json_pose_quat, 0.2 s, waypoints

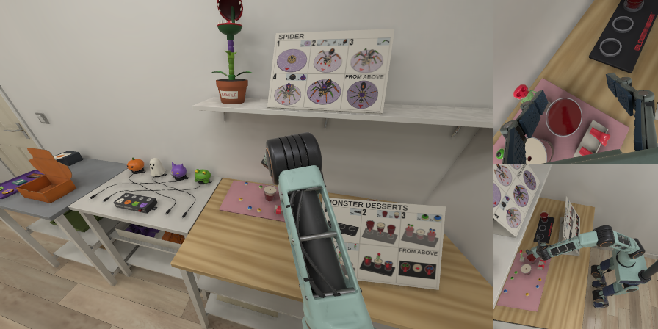R 710 -65 155, 38 -56 -74, -82 -57 1, 100. Base. Head 5 31. Camera 9 143 697, 85 7 -52, 9 -100 0
{"arm": {"position": [0.710, -0.065, 0.155], "rotation": [0.172, 0.826, -0.430, 0.321], "gripper": 0.100}, "base": [0.000, 0.000, 0.000], "head": [0.086, 0.543]}

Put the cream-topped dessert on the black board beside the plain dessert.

{"arm": {"position": [0.722, -0.011, 0.151], "rotation": [0.164, 0.833, -0.420, 0.321]}, "head": [0.085, 0.541]}
